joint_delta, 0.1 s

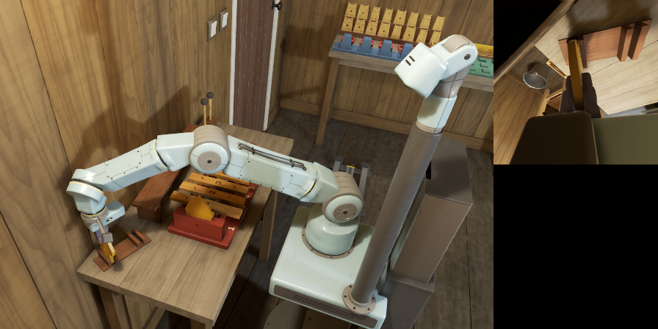R joints -25 59 3 56 -23 76 28, 666 303 104, -1 1 -100, -38 -93 -1, 9. Torso joints 517. Base. Camera 59 870 979, 24 -75 -62, -94 -35 5

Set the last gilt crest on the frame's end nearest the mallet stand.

R500498500500500502499491 B500500500
